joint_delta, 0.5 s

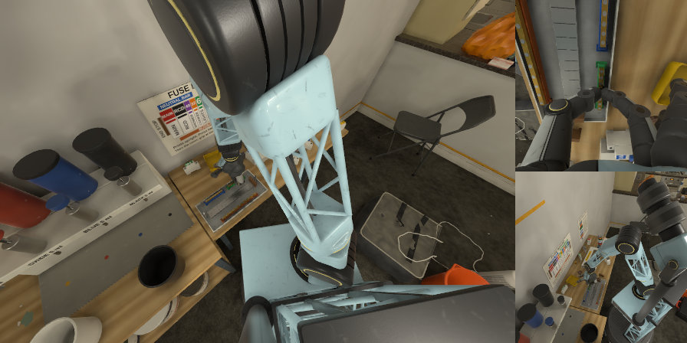R joints -60 22 -32 135 27 27 -26, 449 239 46, 3 3 -100, 85 53 4, 0, tips 0 -11 175, 30 117 163, 0 8 177, -30 120 161. Torso joints 468. Camera 10 193 756, 55 -8 -83, -15 -99 0

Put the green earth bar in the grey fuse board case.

R508491513517516463485514t500491501i500507494m500510501r500504496
